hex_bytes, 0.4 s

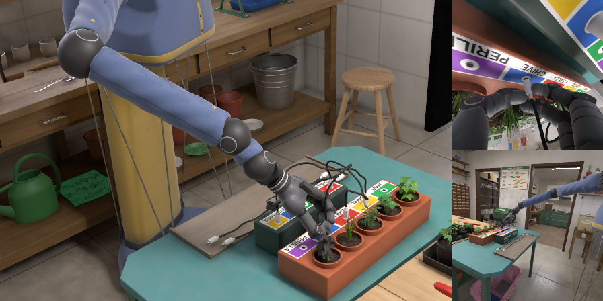R 198 996 1414, 66 75 6, 20 -25 95, 0, tips 0 -12 158, 15 15 161, -15 -1 156. Base. Camera 1878, -3 47 88, 100 7 0

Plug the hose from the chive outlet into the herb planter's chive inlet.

8237FC822800800800FFF800800800800800800800800800800800800
